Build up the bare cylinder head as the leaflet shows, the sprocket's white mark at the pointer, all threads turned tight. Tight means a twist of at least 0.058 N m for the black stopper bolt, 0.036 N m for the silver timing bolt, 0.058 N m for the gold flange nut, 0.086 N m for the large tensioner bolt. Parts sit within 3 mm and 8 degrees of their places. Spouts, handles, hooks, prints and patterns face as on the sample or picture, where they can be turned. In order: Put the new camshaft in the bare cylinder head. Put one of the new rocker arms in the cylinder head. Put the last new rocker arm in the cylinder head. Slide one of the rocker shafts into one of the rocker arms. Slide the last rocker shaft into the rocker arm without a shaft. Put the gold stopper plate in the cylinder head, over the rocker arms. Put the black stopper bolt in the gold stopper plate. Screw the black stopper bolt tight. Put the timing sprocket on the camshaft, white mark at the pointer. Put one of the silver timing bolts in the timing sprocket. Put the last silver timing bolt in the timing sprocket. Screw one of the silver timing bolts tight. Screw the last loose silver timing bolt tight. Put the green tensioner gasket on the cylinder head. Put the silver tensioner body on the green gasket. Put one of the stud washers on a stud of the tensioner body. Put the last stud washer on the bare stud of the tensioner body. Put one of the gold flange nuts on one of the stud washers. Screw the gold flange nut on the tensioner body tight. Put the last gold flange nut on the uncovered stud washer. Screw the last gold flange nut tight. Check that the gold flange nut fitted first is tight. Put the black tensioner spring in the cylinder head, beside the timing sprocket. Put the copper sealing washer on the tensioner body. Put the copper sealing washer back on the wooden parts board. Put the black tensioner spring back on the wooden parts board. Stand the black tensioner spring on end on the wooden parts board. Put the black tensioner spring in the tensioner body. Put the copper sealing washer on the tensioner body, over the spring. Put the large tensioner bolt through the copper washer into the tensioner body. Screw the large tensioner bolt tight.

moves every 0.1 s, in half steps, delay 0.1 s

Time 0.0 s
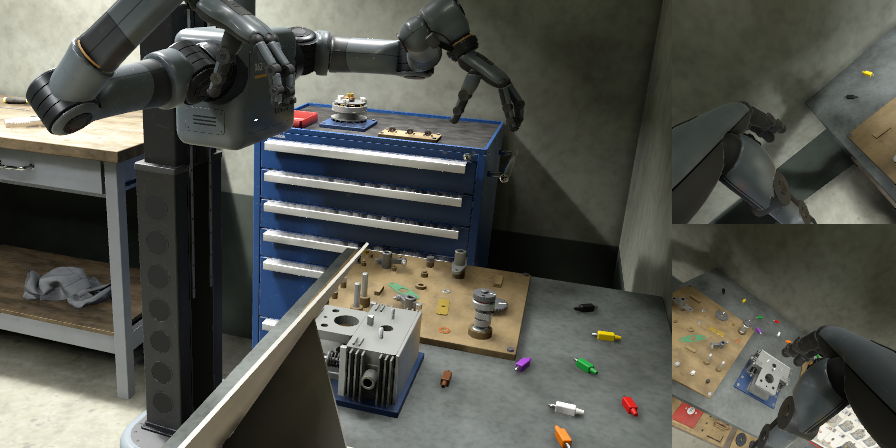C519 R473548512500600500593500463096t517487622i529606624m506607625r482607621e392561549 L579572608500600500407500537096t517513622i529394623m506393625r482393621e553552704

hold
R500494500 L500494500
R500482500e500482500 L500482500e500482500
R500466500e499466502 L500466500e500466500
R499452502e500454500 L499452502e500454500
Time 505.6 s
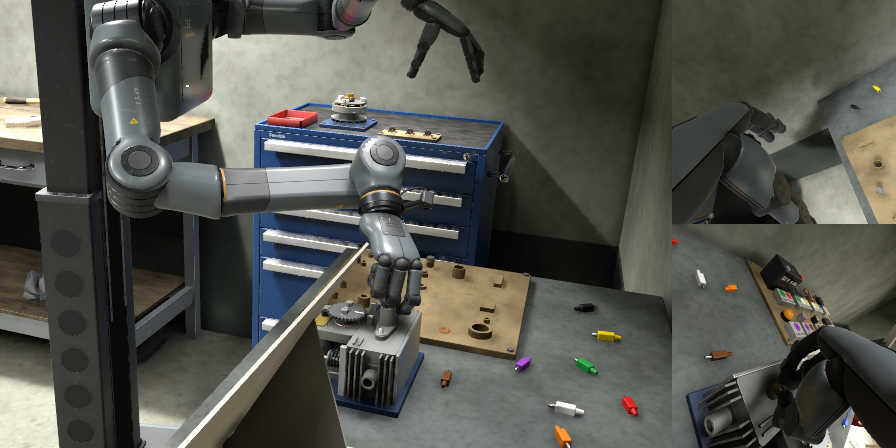C519 R526618480485598484521488403000t516534607i525555609m506544567r487542560e435579502 L555548596500600500400500509096t517513622i529394623m506393625r482393621e502528680

R501500498500516500500t501500499i500502500r500500501
R501498498t501499499i500503500
R501498498500482500500t501498500
R501498498498442499500i500503500e441482458
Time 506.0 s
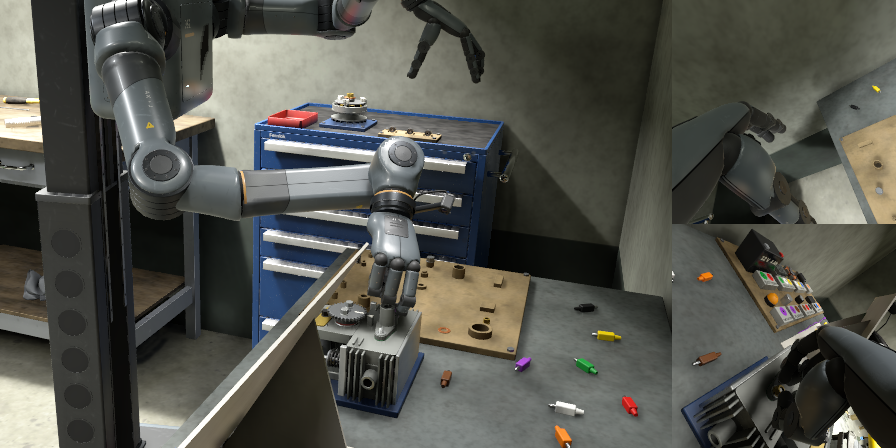C519 R526617480483598486510488401001t516533607i525557608m506544568r487542560e442581506 L555548595500600500400500509096t517513622i529394623m506393625r482393621e502528680

R500500497501410498500t500499500
R498500499509398494500t500499500
R498500499516394492500e392438445
R500500500522394493500
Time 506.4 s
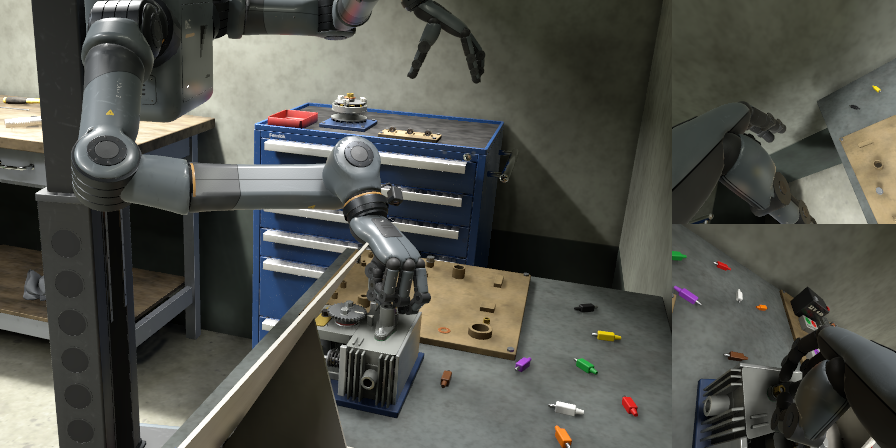C519 R527618480496598483567490426004t517531607i525559608m506544568r487542560e425575496 L555548596500600500400500509096t517513622i529394623m506393625r482393621e502529680

R502498501522400496500t500501500i500501500m500500503r500499503
R504496501518416495500m500500505r500499504
R504496501514428498500m500500505r500499504
R503496500512440501500t500500501m500500504r500500503
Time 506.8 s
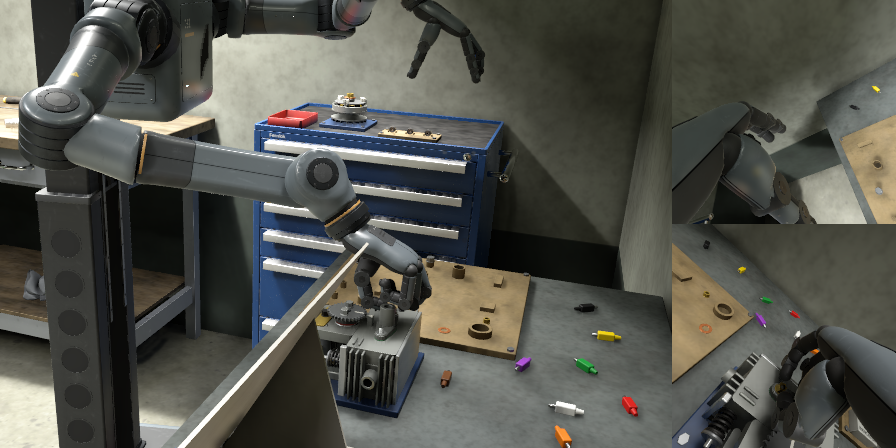C519 R528618480505600497599495484003t517532607i525560608m506544572r487541564e412559487 L555548595500600500400500509096t517513622i529394623m506393625r482393621e502528680

R502496497507464500500r500500502
hold
hold
R500498500500504500500
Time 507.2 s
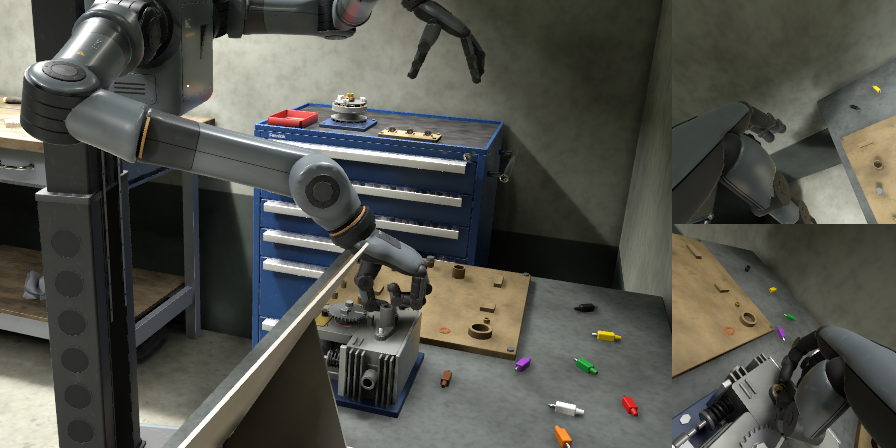C519 R528618480505600502600495506004t517532608i525560608m506544574r487540566e415550484 L555548595500600500400500509096t517513622i529394623m506393625r482393621e502528680

R499500502498524499500
R496502502494546498500
R496502502490556497500
R499500502488554496500t501503500i500498501
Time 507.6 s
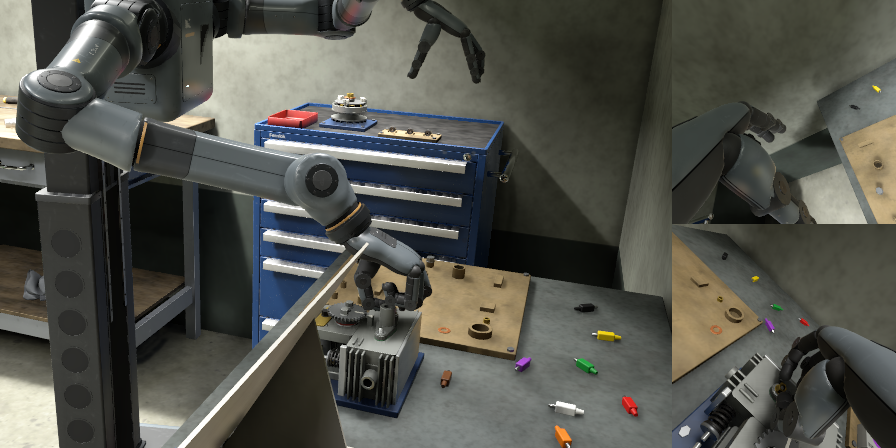C519 R528618480505600498599495484004t517532608i525560608m506544574r487540566e413553485 L555548595500600500400500509096t517513622i529394623m506393625r482393621e502528680

R502500501490534497500t501505500i500496501
R502500501t500505500i499495500
Rt500504500i500495500
R498500499500500500500t500499500
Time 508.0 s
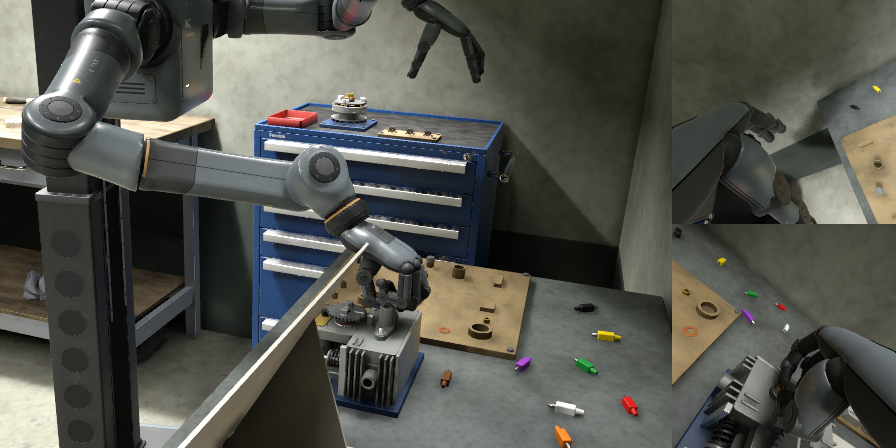C519 R528618480506599491593492464000t517535608i525556609m506544574r487540566e412562488 L555548596500600500400500509096t517513622i529394623m506393625r482393621e502528680

Rt501507496i499493495m500500499r500500499
Rt503515491i499486489m500500497r500500497
R500502500t504520487i499481485
Rt503517490i499484488m500500497r500500497
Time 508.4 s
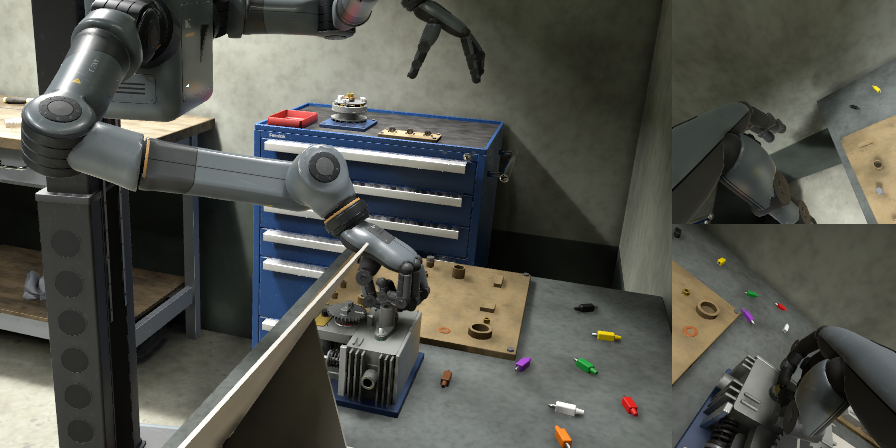C519 R528618480505599492593492464000t517535608i525556609m506544573r487541564e412562488 L555548596500600500400500509096t517513622i529394623m506393625r482393621e502528680

R500502500500502500500t503515492i499486490m500500497r500500497
Rt502511494i499489492m500500497
Rt502510495i499489493m500500497r500500497
R500502500497506500500i499490493m500500497
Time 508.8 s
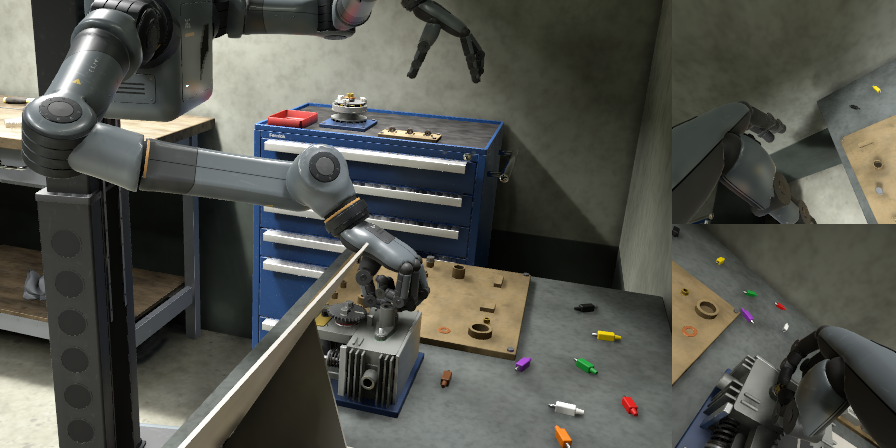C519 R528618480505599491593492463000t517536607i525556609m506544569r487541561e412562488 L555548596500600500400500509096t517513622i529394623m506393625r482393621e502528680

R500502500492534501500t502511494i499488492m500500497r500501497
R500502500483562503500t502514493i499486491m500500497
R500502500481576506500t503516492i499485489r500501498
R501502498481574506500t503518490i499483487m500501498r500501499
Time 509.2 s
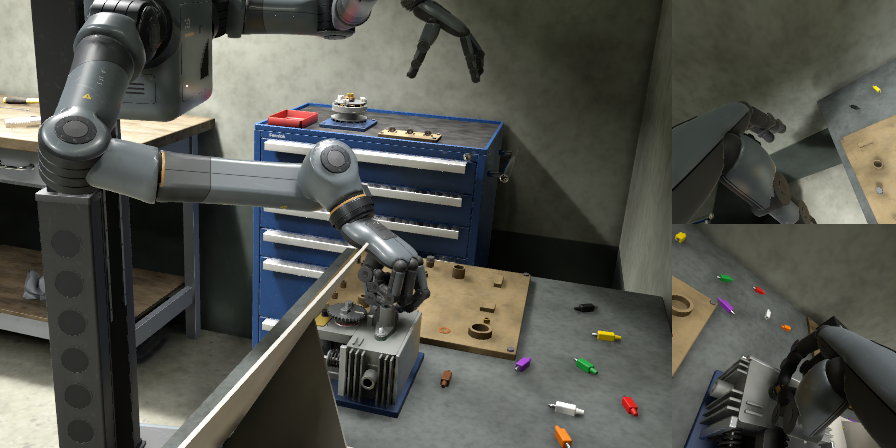C519 R527618480500598483578489438000t517536607i525556609m506544565r487542558e416568492 L555548596500600500400500509096t517513622i529394623m506393625r482393621e502528680

R501502498487548505500t503520488i498481485r500501499
Rt503516491i499484489
R501502496499506502500t501506498i499494497
Rt500499500i500501500m500499501r500499501
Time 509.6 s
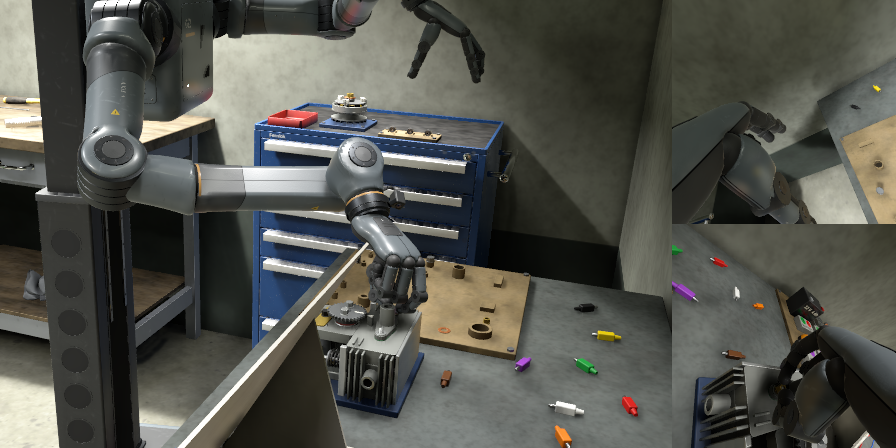C519 R527618480491597477558486420000t517535607i525556609m506545564r486543557e427575497 L555548596500600500400500509096t517513622i529394623m506393625r482393621e502528680

R501502496500500500500t500498500
R501500498t500498500i500503500
R500498500500496500500t500497500i500503500
R500498500501490498500i500503500
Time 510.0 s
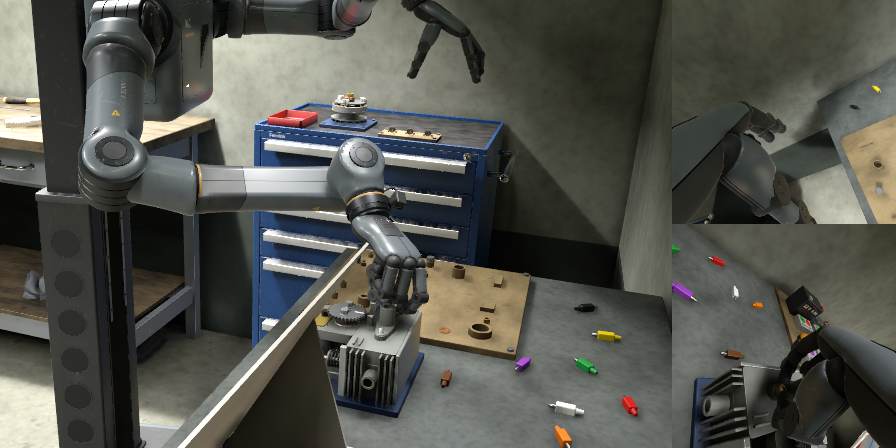C519 R527618480491597477557486419001t517533607i525557609m506544564r487542557e427575497 L555548595500600500400500509096t517513622i529394623m506393625r482393621e502528680

R500500497511460495500t501498500e452470474
R500500497520428492500t501500500i500502500m500500504r500499503
R498498499525410493500m500500506r500499505
R499498502525410496500t500501500
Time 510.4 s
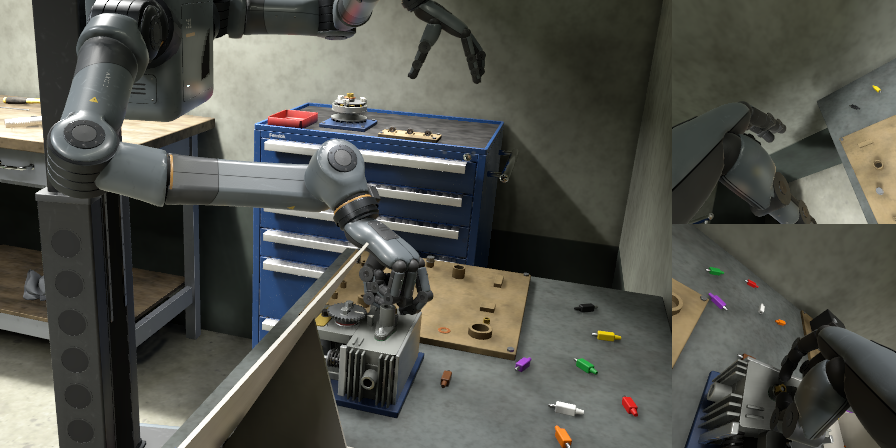C519 R527618480500599485582491444004t517531607i525560609m506544567r487541559e418570492 L555548596500600500400500509096t517513622i529394623m506393625r482393621e502528680

R502496501518420498500m500500504r500500504
R503496500514430500500m500500504r500500504
R504498498512442501500
R502496497507468500500
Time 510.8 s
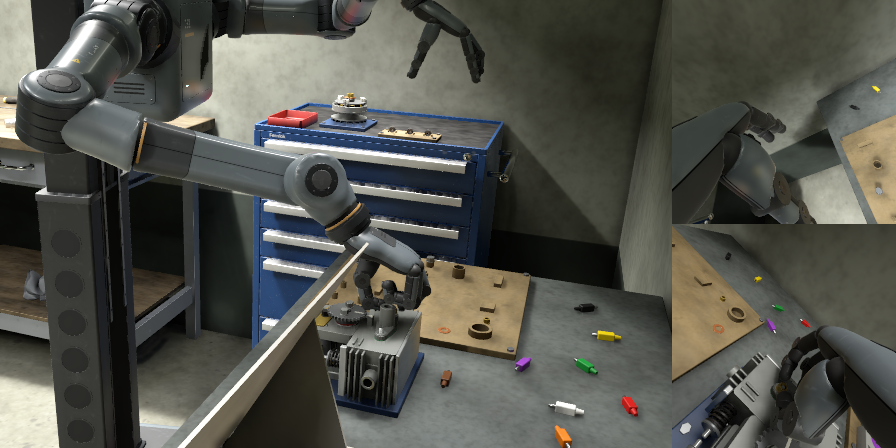C519 R528618480505600499600495496004t517532607i525561609m506544573r487540565e413553485 L555548595500600500400500509096t517513622i529394623m506393625r482393621e502528680

R501496498503488500500m500500501
Rr500500501
Rm500500501
R499500502500502500500
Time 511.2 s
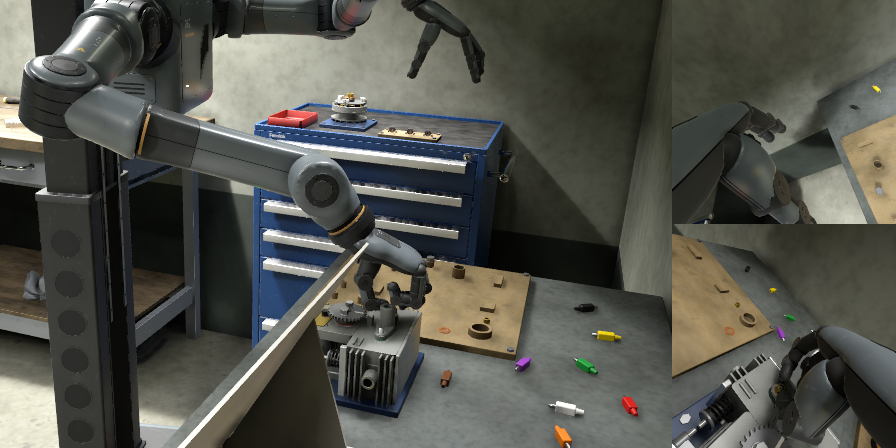C519 R528618480505600502600495506004t517532607i525561609m506544574r487540566e415548484 L555548595500600500400500509096t517513622i529394623m506393625r482393621e502528680

R500502500500508500500
R500504500501512498500t500503500i500496500
Rt500505500i500495500e497502500
Ri500495500
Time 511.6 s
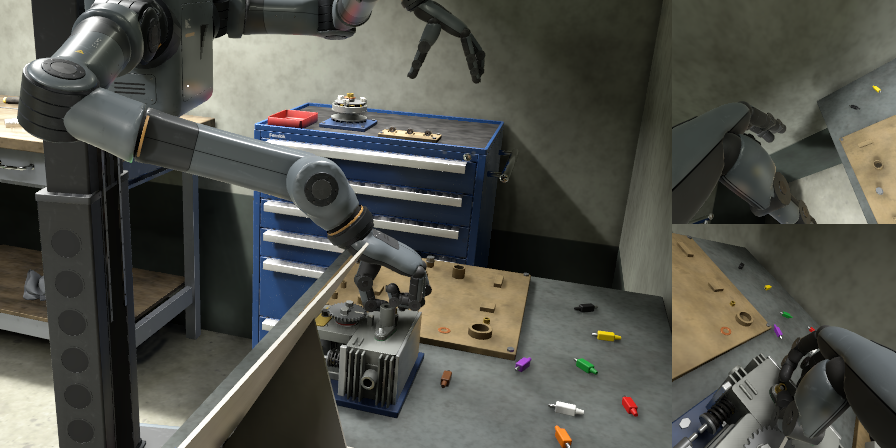C519 R528618480505600502600495500001t517533607i525559609m506544575r487541566e415549484 L555548596500600500400500509096t517513622i529394623m506393625r482393621e502528680

Rt500503500i500494499
Rt501502498i500496497
Rm500500498r500500499
Rt501505498i500494497r500500498
R499500502500502500500t501506498m500500497r500500497
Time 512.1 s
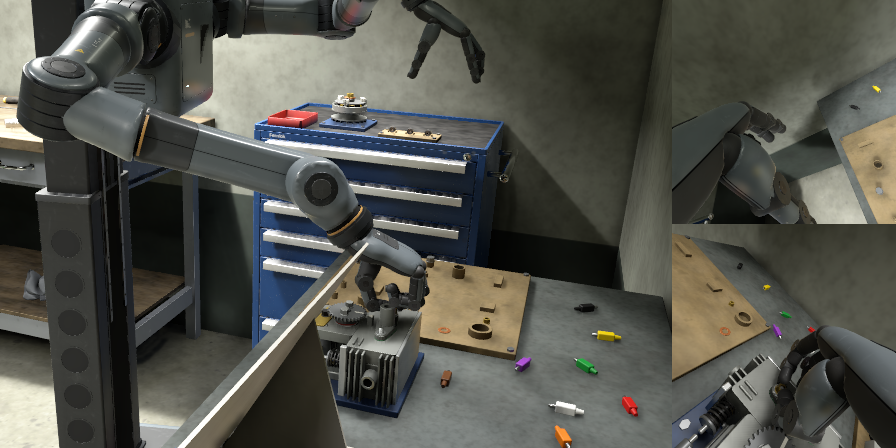C519 R528618480506600502600494500000t517535607i525556609m506544574r487541566e415548484 L555548595500600500400500509096t517513622i529394623m506393625r482393621e502528680

R499502502i500493497
R497502500500502500500t501507497m500500498r500500498
R497502500499508502500
R497504500494528501500t501508496i499492495m500500499
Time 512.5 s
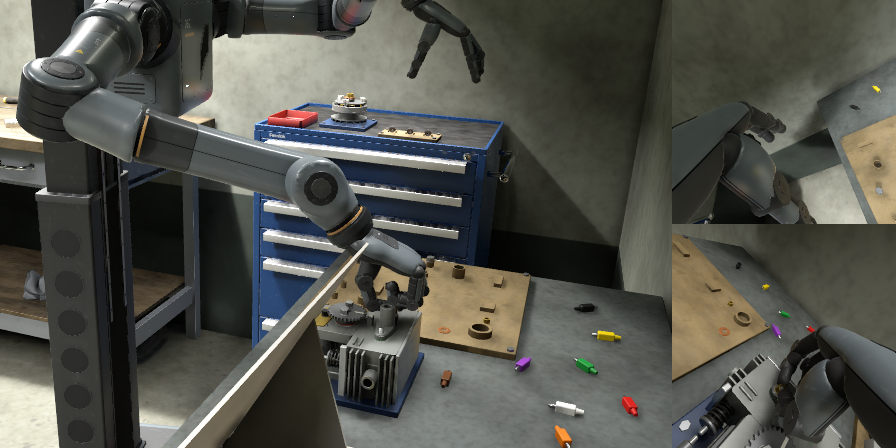C519 R528618480506600502600494499000t517535608i525556610m506544571r487541563e414549484 L555548595500600500400500509096t517513622i529394623m506393625r482393621e502528680

R496504502488550499500
R496504502484564498500t502509496i499491495m500500499r500501499
R499504502481572499500t502509496i499490494
R499502502484560498500
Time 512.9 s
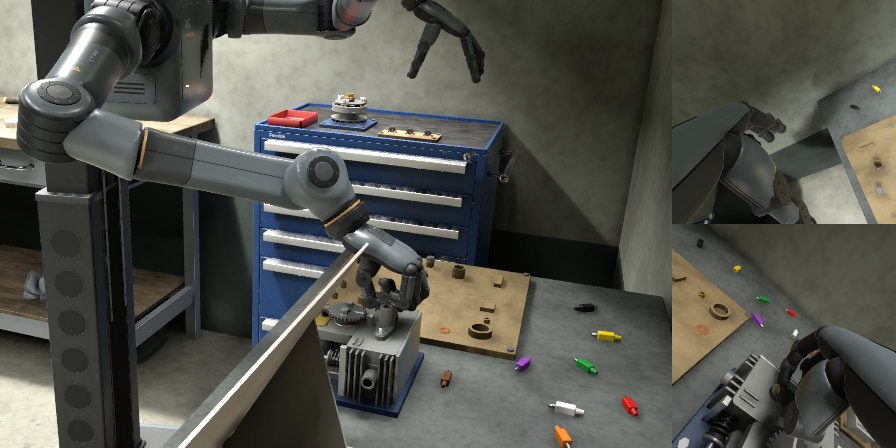C519 R528618480505600493595493469000t517536607i525556609m506544570r487541562e413558487 L555548596500600500400500509096t517513622i529394623m506393625r482393621e502528680

R500502500491530499500t502510496i499489494m500500499r500500499
R501502498497510500500t501505498i499495497
Rt501500500i500501500m500500501r500500501
R501502498t500499500m500500501r500500501
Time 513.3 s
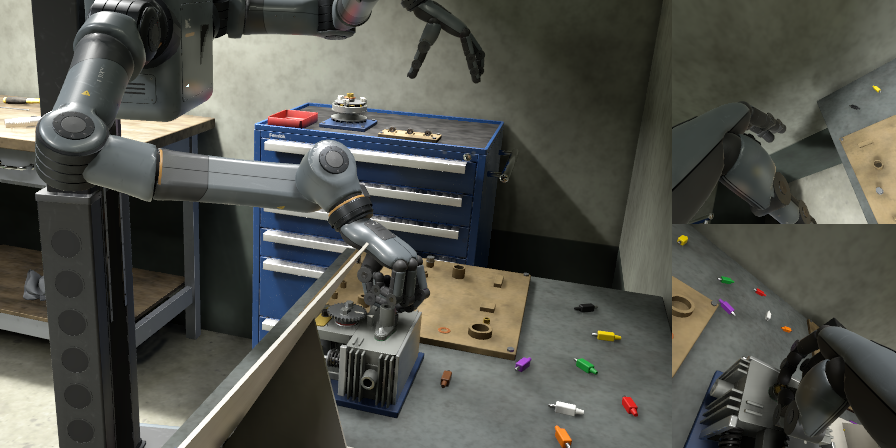C519 R527618480502599485583489445000t516536607i525556610m506544569r487541561e415567491 L555548596500600500400500509096t517513622i529394623m506393625r482393621e502528680

Rt500498500i500502500
R500500500500498500500t500497500i500503500
R500498500501496498500t500497500i500503500
R500498500507474500500
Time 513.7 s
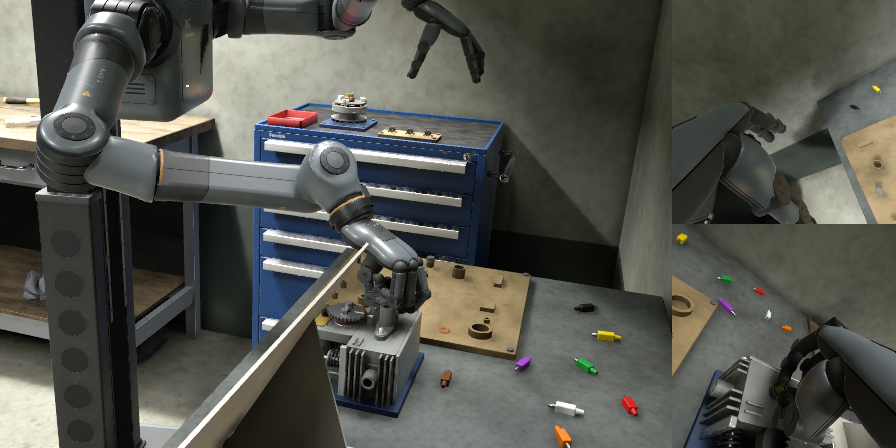C519 R527618480502599485583490445001t516533607i525558610m506544570r487541562e415567491 L555548595500600500400500509096t517513622i529394623m506393625r482393621e502528680

R500500500516442502500t501500500i500502500m500500502r500499502
R501498498519426501500m500500503r500499503
R501496498514430500500m500500504r500499503
R501496498512438501500i500500499r500500502
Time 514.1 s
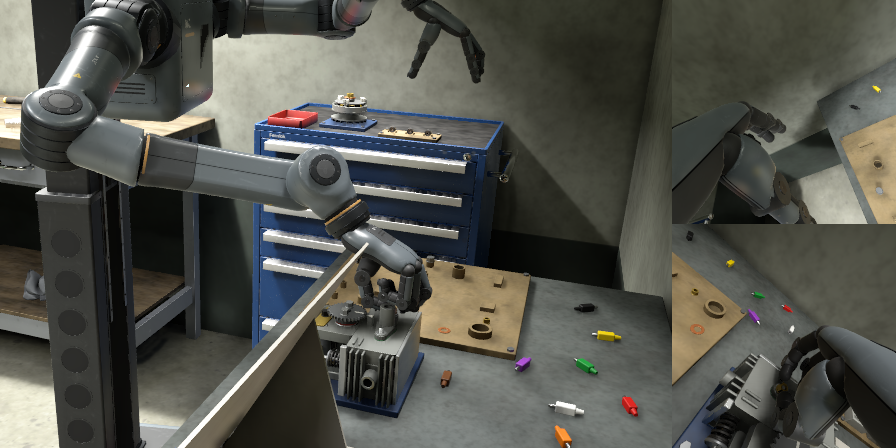C519 R528618480505600495597494476003t517532607i525561610m506544572r487541564e413557486 L555548596500600500400500509096t517513622i529394623m506393625r482393621e502528680

R502496497507460500500r500500502
R501498498504484498500r500500501e509476494
hold
hold
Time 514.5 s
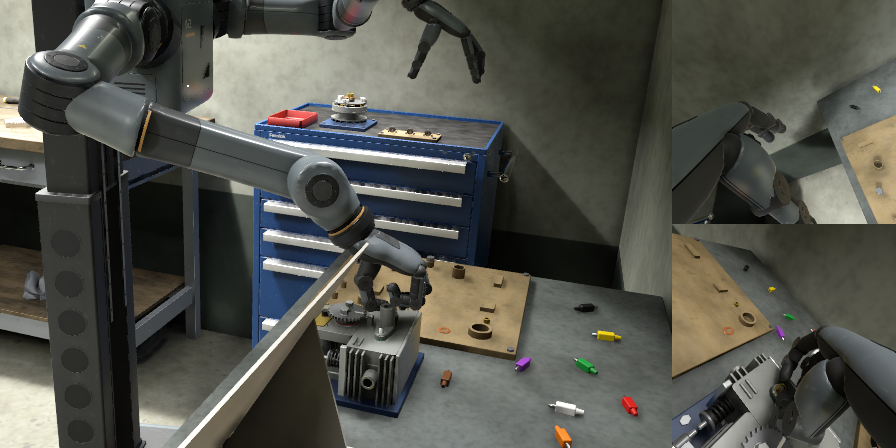C519 R528618480505600502600495505003t518533607i525561609m506544574r487540566e415546483 L555549596500600500400500509096t517513622i529394623m506393625r482393621e502528680

R500500500499474502500t500501500i500499500
R503502500499446502500t500504500i500495500
R504500501500436500500
R503500502500456500500t500504500i500501500
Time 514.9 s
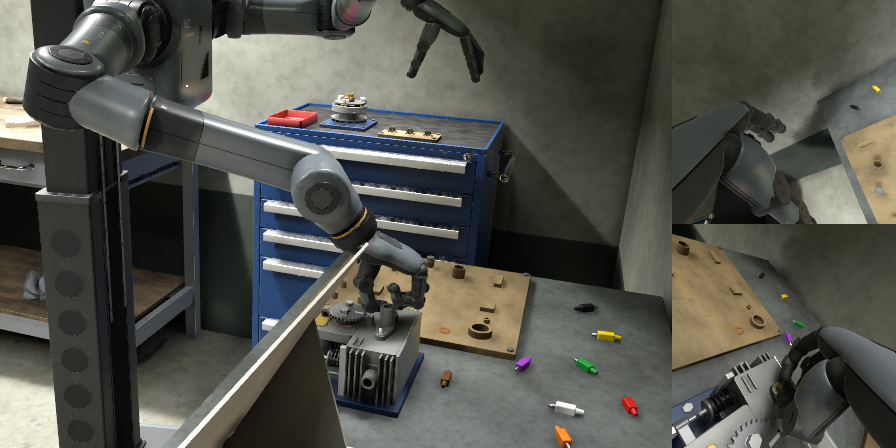C519 R528618480504600503597495524001t518534607i525559609m506544574r487540566e419545483 L555548596500600500400500509096t517513622i529394623m506393625r482393621e502528680

Rt499500500i500502500
R499498502500498500500t500502499i500497499
R499500502500506500500t500502498i499494498m500500498r500500498
R501500498500528500500m500500497r500500497
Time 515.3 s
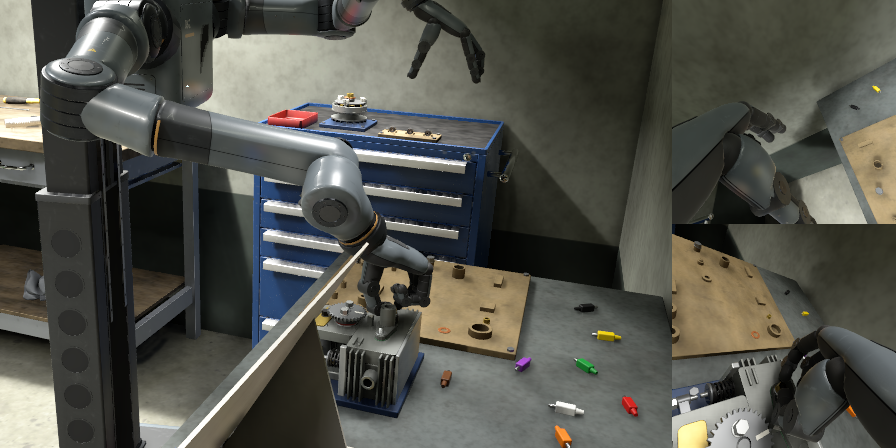C519 R528618481504600504591495542000t517536607i525558609m506544574r487540566e422548484 L555548595500600500400500509096t517513622i529394623m506393625r482393621e502528680

R498502496499554502500t501503498m500500497r500500497e472480495
R496502499500566500500t501504498i500496498m500500497r500500497e462514502
R495502504498566499500t501505499i500495498m500500497r500500497e461554514
R497502505494564498500t501506498m500500497r500500497
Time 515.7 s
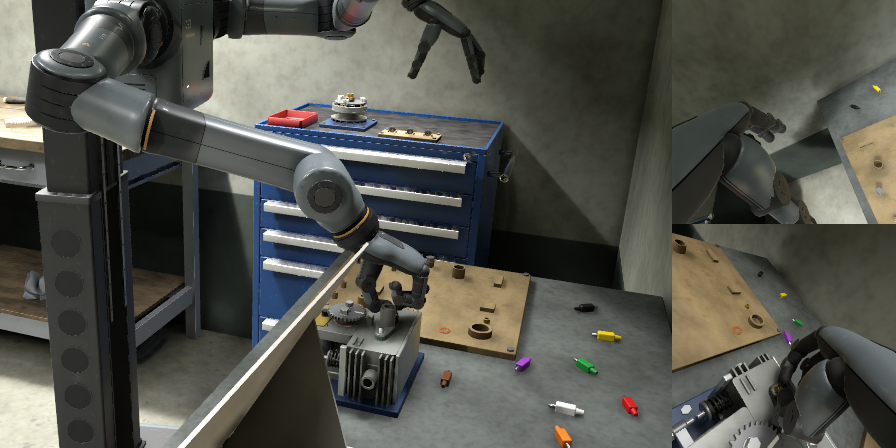C519 R528618480504600502599496510000t517536607i525556608m506544571r487540563e416547483 L555549596500600500400500509096t517513622i529394623m506393625r482393621e502529680

R498502503490564497500i499493497m500500497
R498504503484574498500t501507497i499492496m500500497r500501498
R499504502480592501500
R499504502479602505500t502508497i499491495m500501498r500501498
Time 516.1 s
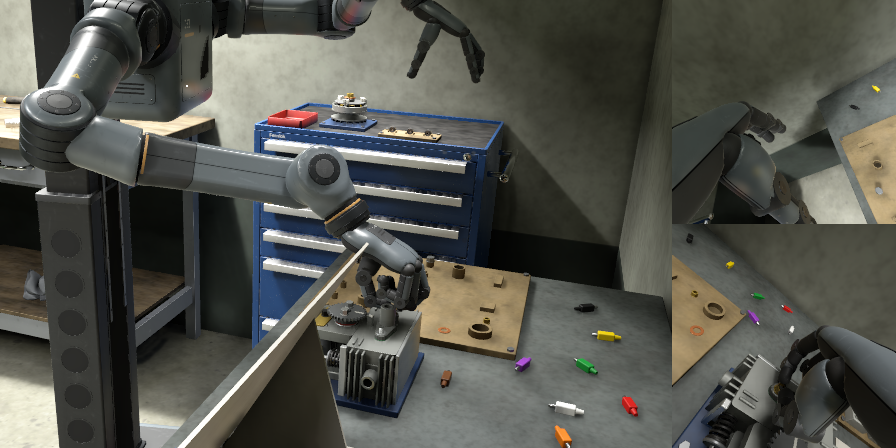C519 R527618480504600493592494462000t517536607i525557609m506544567r487541560e413562488 L555548595500600500400500509096t517513622i529394623m506393625r482393621e502528680

R500504500480606508500
R501502498487608508500t502510496i499490494r500501498
R501502498494606505500t502509496i499492495m500500499e615538562
R500502500498580503500t502505498i500496498r500501500
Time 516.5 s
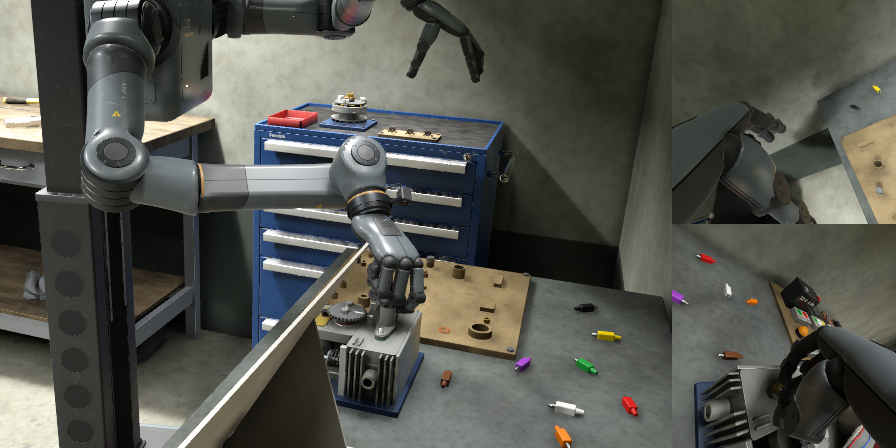C519 R526617480490598482541488410000t516535608i525555609m506545565r487542558e431577499 L555548596500600500400500509096t517513622i529394623m506393625r482393621e502528680

R500502500499536502500t502500500i500501501m500500501r500499501
R500500500t502499500i500502501m500500501r500499501
R500498500502498501500t502498500i500504501
R501500498502472501500t502498499i501504500
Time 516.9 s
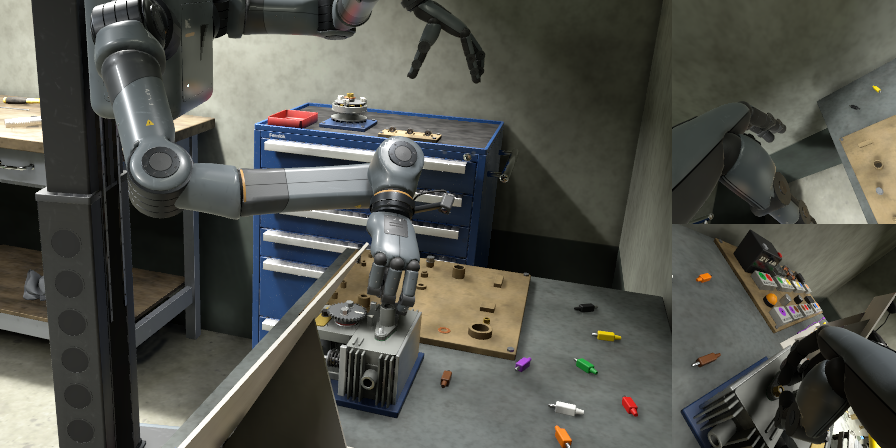C519 R526617480483598486508487401000t515534608i525555609m506545565r487542558e442580505 L555548596500600500400500509096t517513622i529394623m506393625r482393621e502528680

R501500498500430500500t501497499i500504500
R498502499504402498500e395462438
R497502498509396494500t501499500
R498500499517394493500t501501500i500501500m500499504r500499504
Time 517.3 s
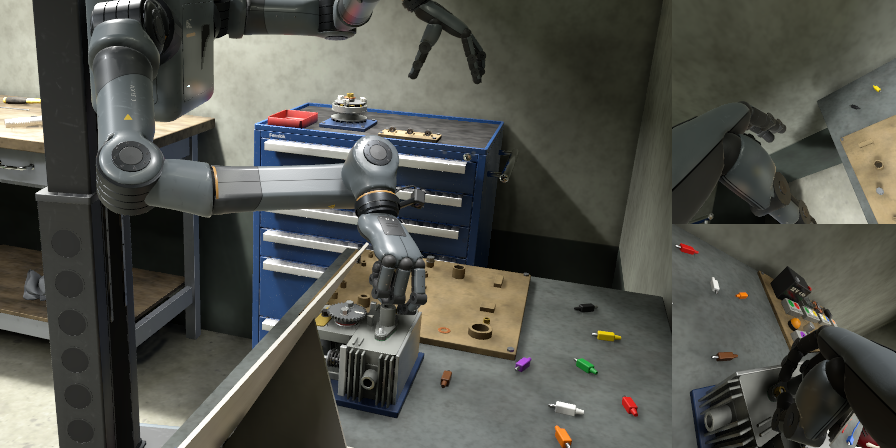C519 R527618480490598482548488413004t516531607i525560609m506545565r487541558e429576498 L556549596500600500400500509096t517513622i529394623m506393625r482393621e502528680

R502500501523392495500m500499507r500499505
R503498502521404495500m500499507r500499506e454412458
R504496501517420497500m500500505r500500505
R503496500513430499500t500500501
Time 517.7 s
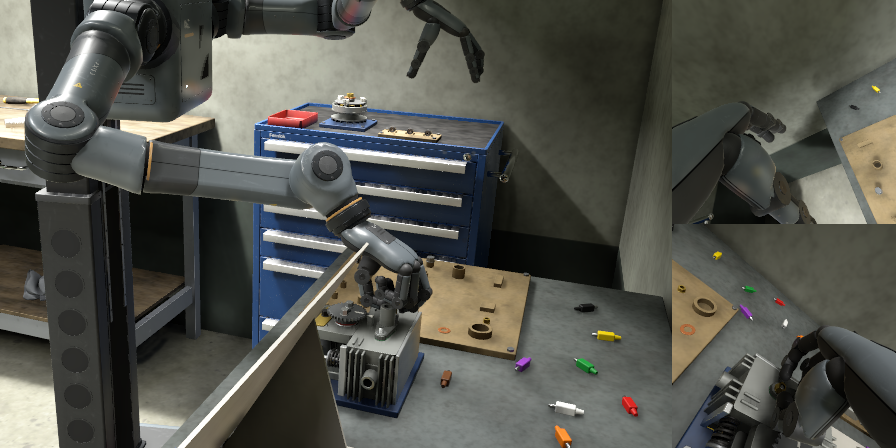C519 R527618480504600493595494468003t517532607i525560609m506543572r487540563e413561488 L555548595500600500400500509096t517513622i529394623m506393625r482393621e502529680

R501496498510446500500r500500502
R501496498506472499500m500500501
hold
hold
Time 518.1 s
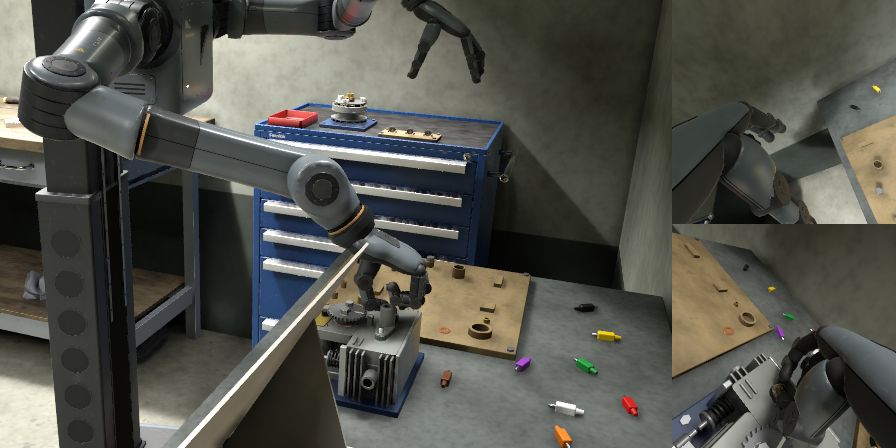C519 R528618480505600502600495506003t517532608i525560609m506544574r487540566e415548483 L555548595500600500400500509096t517513622i529394623m506393625r482393621e502529680

R498500499500514500500
R500502497500524500500t501503500i500497500
R500504500500518500500t500505500i499495500
Ri499495500
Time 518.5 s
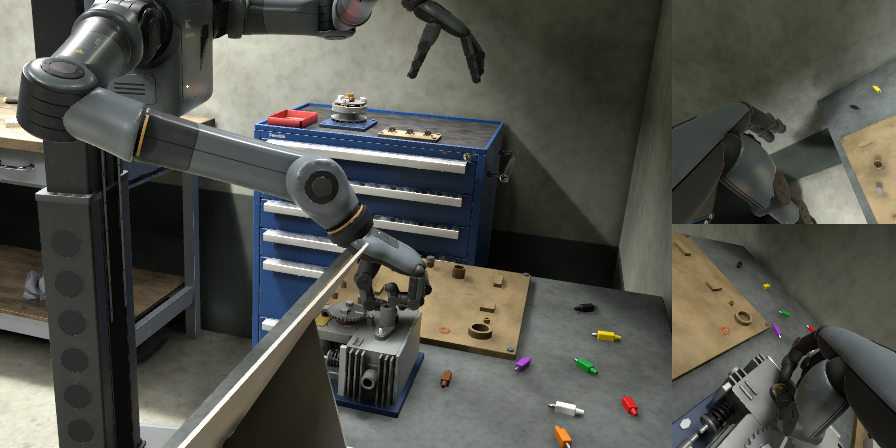C519 R528618480505600502600495497002t517533608i525560609m506543575r487540567e414549484 L555548596500600500400500509096t517513622i529394623m506393625r482393621e502529680

Rt500504500i500495500
Rt501503498i500496498
Rt502511493i499489492m500500498r500500498
Rt504519488i499482486m500500497r500500497
Rt504521487i498480485m500500497r500500497
Rt504523486i498479484m500500497r500500497
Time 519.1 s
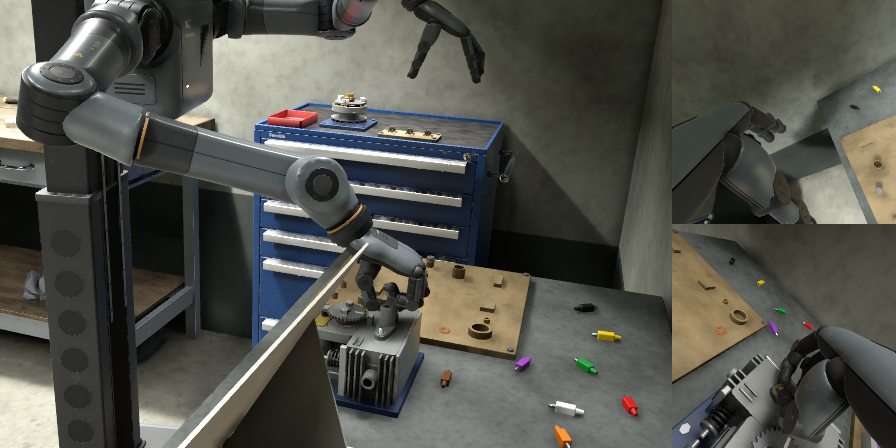C519 R528618480505600501600495494000t517535608i525556609m506544573r487540565e414550484 L555548595500600500400500509096t517513622i529394623m506393625r482393621e502529680

Rm500500497r500500497
R500502500500502500500m500500497r500500497
Rm500500497r500500497
R500502500500506500500
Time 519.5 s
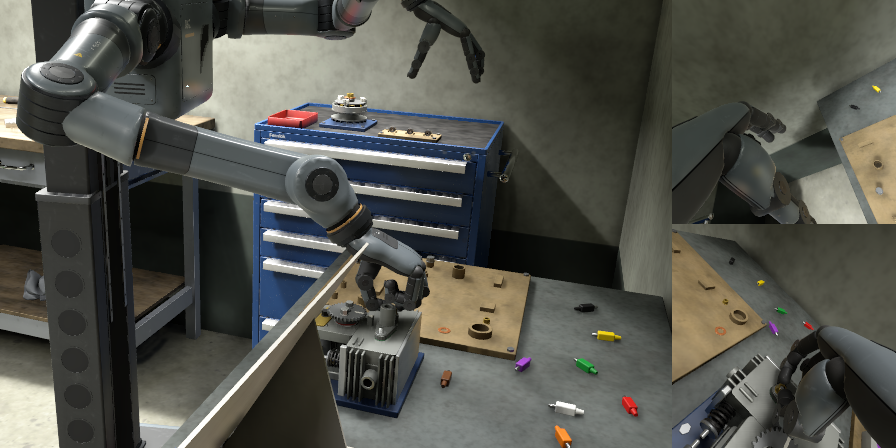C519 R528618480505600501600495494000t517535608i525556610m506544569r487540561e414550484 L555548596500600500400500509096t517513622i529394623m506393625r482393621e502529680

R497504500493528500500m500500497r500501497
R497504500487550498500
R497504500483566500500
R498504499480576501500t506522486m500501498r500501499
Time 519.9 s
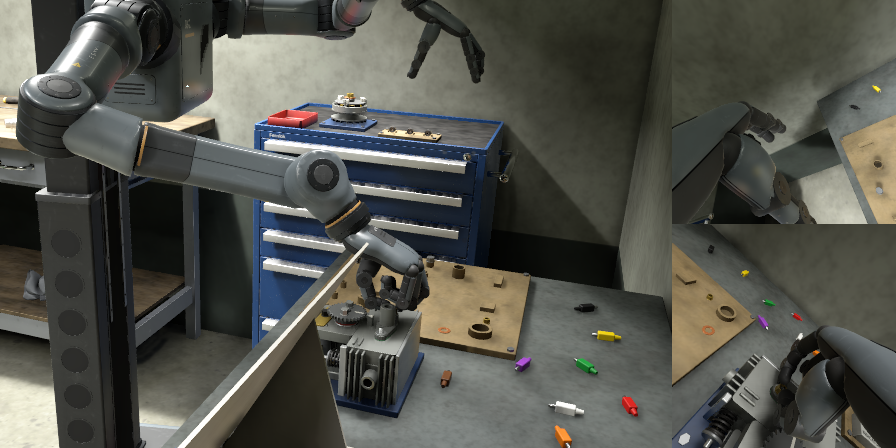C519 R528618480505600496597494475000t516535608i525556610m506544566r487541558e412556486 L555548596500600500400500509096t517513622i529394623m506393625r482393621e502529680

R500502500483560500500
R501502498491530499500t507521487i499480485r500501499
Rt504511495i499489494
R499502494500502500500t501500500i500501500m500499501r500499501
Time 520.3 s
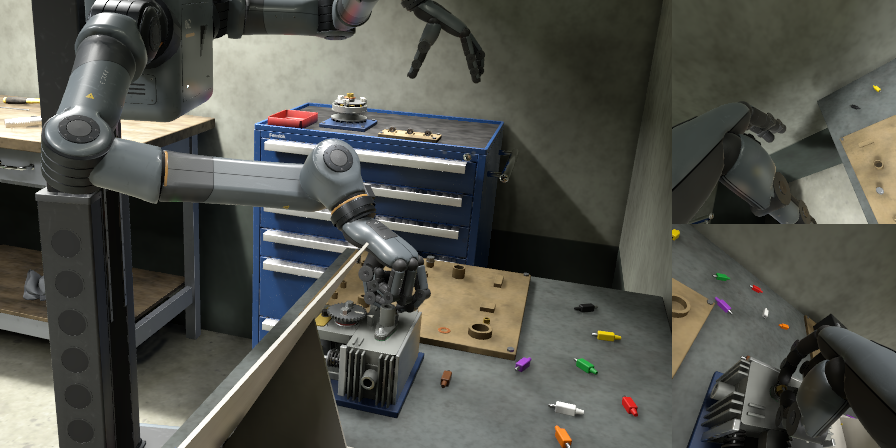C519 R527618480501599484580489440000t514536608i525556610m506545564r487542556e417568491 L555548596500600500400500509096t517513622i529394623m506393625r482393621e502528680

Rt501499500r500499501
R500502497t500498500i500502500
R501500498500498500500t500497500i500503500
R500498500500496500500t500496500i500504500
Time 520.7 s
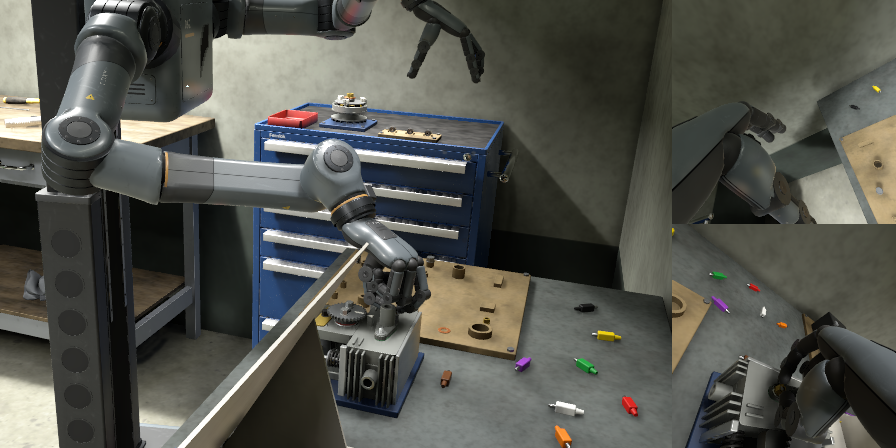C519 R527618480501599484579489440000t514534608i525557610m506544565r487541557e417568492 L555548596500600500400500509096t517513622i529394623m506393625r482393621e502529680

R500498500507472500500
R500500500517436500500t501499500i500502500m500500503r500499503
R500498497520420499500t502501500m500500506r500499505
R500496497517426500500t502501500m500500506r500499506
